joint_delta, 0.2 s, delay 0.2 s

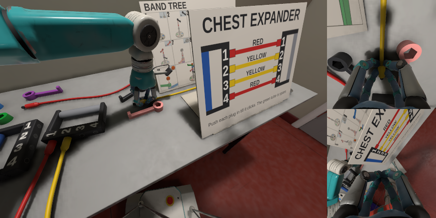R joints 111 80 -82 137 108 -78 -105, 333 -222 351, 19 5 -98, -98 -8 -20, 0, tips 0 -7 122, 8 0 122, 0 7 121, -8 0 122. L joints 61 7 -65 62 55 -90 123, 458 21 13, -2 11 -99, -51 -86 -8, 16, tips 0 13 122, 12 0 122, 0 -16 122, -17 0 122. Torso joints 444. Base. Head -8 48. Camera 155 -11 294, 66 -9 -74, -14 -99 0

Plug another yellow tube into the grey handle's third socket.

R500500500500500500500499t500502499i495500498m500499499r504500497 L521535532590520431531485t500480488i473500480m500528482r527500483 B500500500 E501500
